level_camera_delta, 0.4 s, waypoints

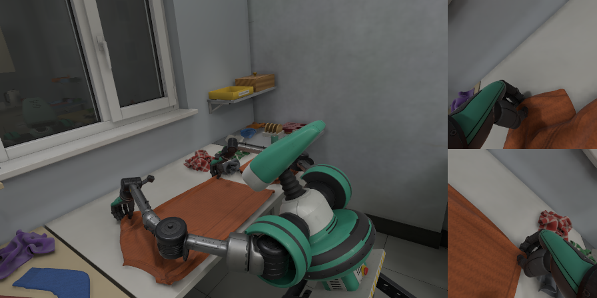R -92 648 1322, 0 100 0, -79 0 62, 0, tips 18 47 120, 22 61 125, 5 59 124, -13 56 122, -28 58 109. L -474 648 1008, -2 100 -1, 79 1 -62, 1, tips 17 -44 120, 21 -61 125, 4 -60 124, -13 -57 122, -27 -59 109. Base. Camera 1442, -3 35 94, 100 9 0

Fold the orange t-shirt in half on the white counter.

R502505499499500499500t501514493i499484495m500494498r500499500l500499500 L501504499499500499499t501482492i500517494m501507498r500502500l500503500 B500500500
